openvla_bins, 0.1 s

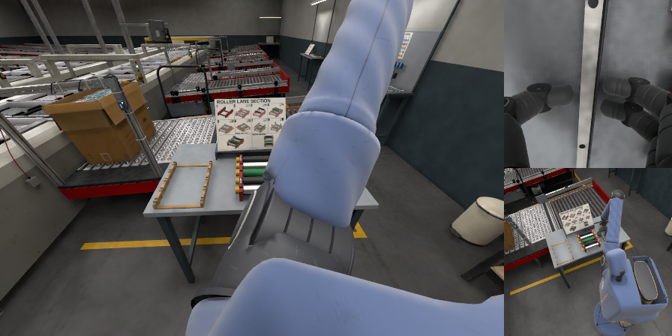R 262 45 1006, -6 80 59, -100 -8 0, 31, tips 0 -27 158, 15 26 160, -15 26 160. Base. Head -74 37. Camera 653, 0 -80 -60

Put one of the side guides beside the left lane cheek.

128 130 129 128 128 128 52 128 128 128 128 128 128 128 128 128 128 128 128 128 128
